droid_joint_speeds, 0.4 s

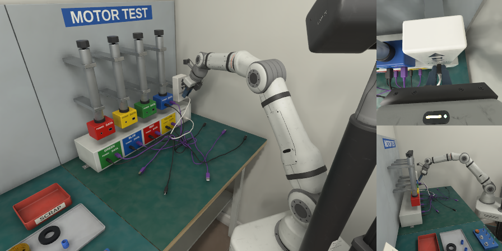R joints -9 36 65 16 51 -31, 788 166 178, 44 28 -85, 54 -84 0, 11. Torso joints 329. Base. Camera -269 484 616, 83 -26 -49, -30 -95 0

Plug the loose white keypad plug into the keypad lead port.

[0.00, 0.00, -0.01, -0.02, 0.00, 0.01, 0.73, 0.000, 0.000, 0.000, 0.000]
